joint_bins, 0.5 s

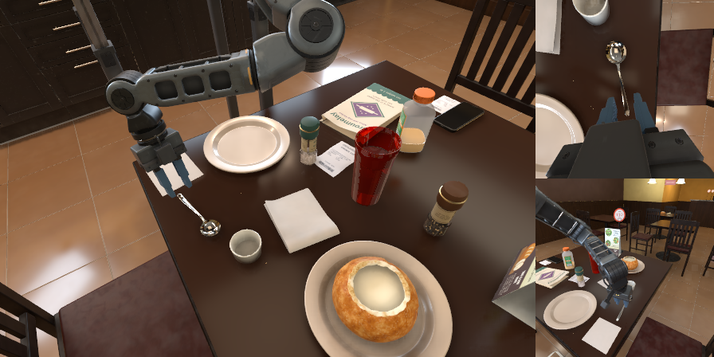R joints -19 58 122 124 -32 -96 -127, 564 -242 78, 30 5 -95, 18 -98 1, 32. Torso joints 446. Camera 1096 -275 592, -62 30 -73, 51 86 -7

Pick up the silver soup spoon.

129 125 132 121 133 133 128 87 128
